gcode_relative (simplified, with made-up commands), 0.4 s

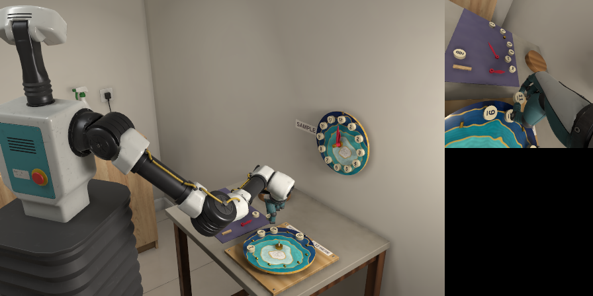R 437 -499 868, 0 0 -100, 92 39 0, 12, tips 17 28 107, 17 64 108, 7 45 63, -10 43 56, -22 42 51. Base. Camera -821 -797 1729, 85 32 -41, 34 -94 -4

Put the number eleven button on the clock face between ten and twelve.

G91 G1 X-19.2 Y-55.4 Z-2.8 A-0.1 B0.0 C2.7 S0.0
